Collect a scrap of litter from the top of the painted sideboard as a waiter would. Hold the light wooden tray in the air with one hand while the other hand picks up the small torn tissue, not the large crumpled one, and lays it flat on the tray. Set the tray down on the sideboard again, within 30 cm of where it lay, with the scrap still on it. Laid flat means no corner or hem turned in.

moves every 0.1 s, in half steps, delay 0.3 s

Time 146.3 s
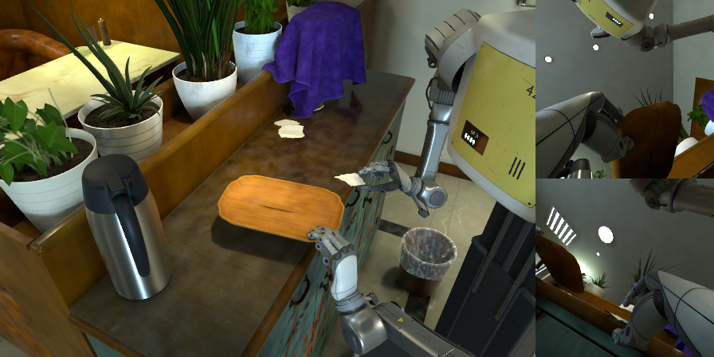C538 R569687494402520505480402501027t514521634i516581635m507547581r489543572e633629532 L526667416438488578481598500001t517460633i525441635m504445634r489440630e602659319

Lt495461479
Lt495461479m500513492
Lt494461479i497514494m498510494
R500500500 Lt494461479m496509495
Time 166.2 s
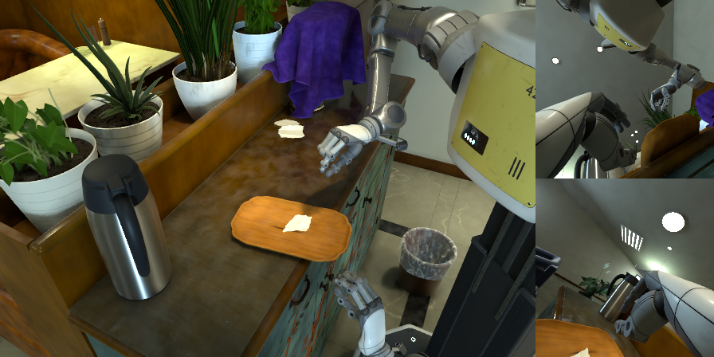C538 R536649449439569461444428460007t516534634i517567635m507547580r489543571e595601555 L539685391438490578483599500038t514476634i525422636m506423636r489422631e611657308

R558558427500518496500e585614414 L500500492
R552556435500516496500
R541556446500512498500
R520556467498508498500
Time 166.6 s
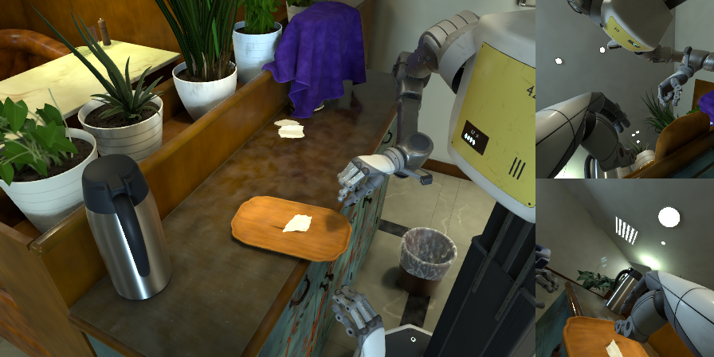C538 R548661434435570469438428469007t516534634i517567635m507547580r489543571e615630539 L538685383438489578483599500038t514476634i525422636m506423636r489422631e610656306

R499554488
R480544503
R467532512
R459516516
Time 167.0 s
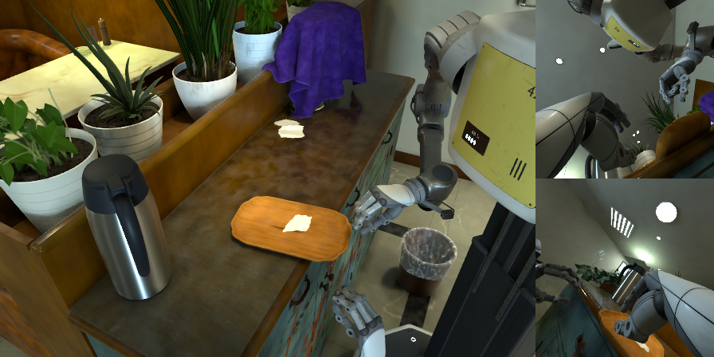C538 R554673424434570474435429474007t516534634i517567635m507547580r489543571e620640527 L538685383438489578483599500038t514476634i525422636m506423636r489422631e610656306

R453504515
R449498517
R449498517t500501500
R449498517
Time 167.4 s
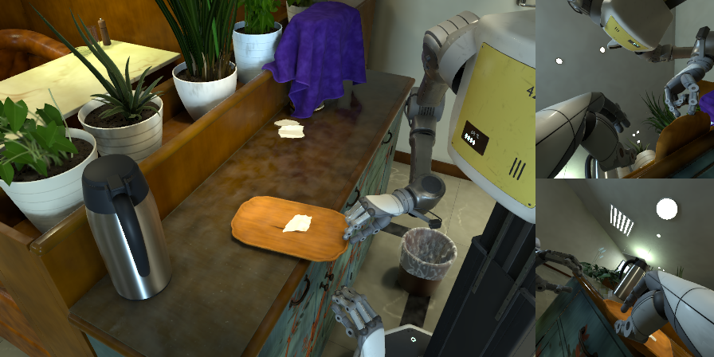C538 R546679426434570474434429474007t516534634i517567635m507547580r489543571e614640529 L538685383438489578483599500038t514476634i525422636m506423636r489422631e610656306

R451498517t500502500
R457498516
R469496510
R500492502t500503499
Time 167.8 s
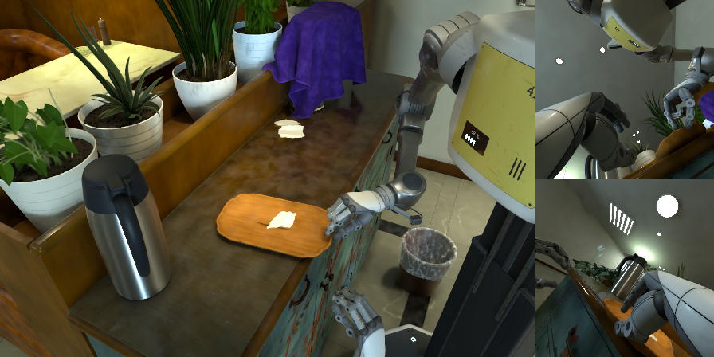C538 R535679430434571474434429474008t516533634i517567635m507547580r489543571e608640531 L538685383438489578483599500038t514476634i525422636m506423636r489422631e610656306

R530486494
R552472503
R557454517t500499500e529466528
R556442533
